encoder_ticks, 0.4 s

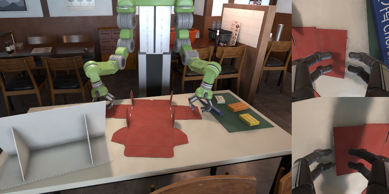R joints 17 12 37 56 139 139 24, 549 -289 13, -1 21 -98, 1 98 21, 35, tips 18 -26 131, 18 26 131, -18 26 131, -18 -26 131. L joints 14 4 57 38 146 127 32, 552 260 13, 0 -21 -98, 1 98 -21, 36, tips 18 26 131, 18 -26 131, -18 -26 131, -18 26 130. Torso joints 680. Base. Camera 1633 5 622, -90 -4 -44, -4 100 -1
2242,2185,2470,2682,3628,3628,2318,35,18,-26,131,18,26,131,-18,26,131,-18,-26,131,2204,2097,2698,2478,3714,3498,2417,36,18,26,131,18,-26,131,-18,-26,131,-18,26,130,680,0,0,2048

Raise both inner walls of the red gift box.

2230,2187,2438,2694,3658,3585,2356,36,18,-26,131,18,26,131,-18,26,131,-18,-26,131,2190,2094,2670,2493,3735,3465,2447,36,18,26,131,18,-26,131,-18,-27,131,-18,26,131,681,0,0,2048
